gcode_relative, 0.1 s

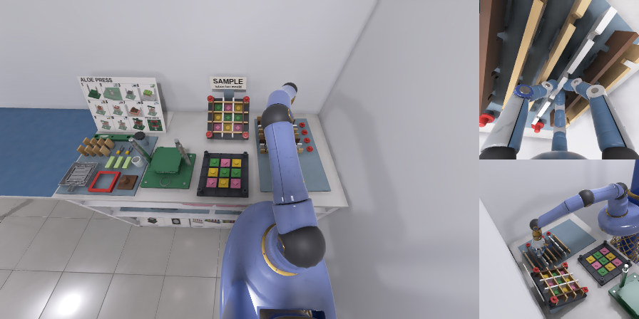R 708 -57 47, 15 -1 -99, 99 3 15, 11, tips 0 -11 146, 11 9 147, -12 9 147. Base. Head 1 57. Camera 11 153 735, 54 1 -84, 2 -100 0

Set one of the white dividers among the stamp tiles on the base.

G91 G1 X-2.2 Y0.1 Z0.0 A0.0 B0.0 C0.0 S0.0
M100 (index) 2.6 2.5 1.7
